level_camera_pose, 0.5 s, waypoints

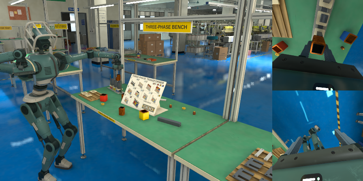R -751 382 1341, 0 100 1, -80 1 -60, 110. L -194 516 2152, 0 100 0, 85 0 52, 41. Base. Camera 1506, 0 30 95, 100 0 0
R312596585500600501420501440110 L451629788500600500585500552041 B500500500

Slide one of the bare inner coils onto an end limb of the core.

L453629790500600500584500553035
